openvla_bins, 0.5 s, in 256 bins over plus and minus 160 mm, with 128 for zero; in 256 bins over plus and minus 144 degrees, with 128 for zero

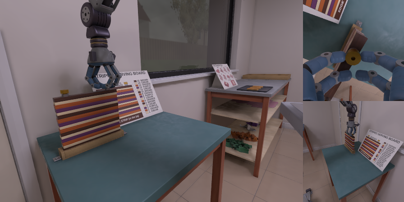R -181 -46 570, 5 97 22, 95 2 -30, 22, tips 19 -19 130, 18 19 131, -18 11 128, -18 -11 128. Base. Camera 1132, -4 -97 -23

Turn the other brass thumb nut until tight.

138 128 128 127 93 120 57 127 127 128 128 129 128 128 135 130 128 122 130 128 128 128
